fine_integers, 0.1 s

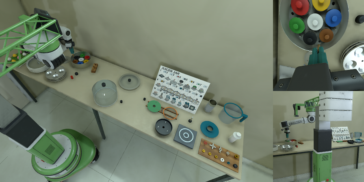R 720 297 962, 0 0 -100, -88 -48 0, 5. Base. Camera -150 -815 1977, 57 24 -79, 45 -89 4
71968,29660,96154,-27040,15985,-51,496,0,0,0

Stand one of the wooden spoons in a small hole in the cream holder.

71431,30439,94416,-27041,15987,-46,29,1,4,0
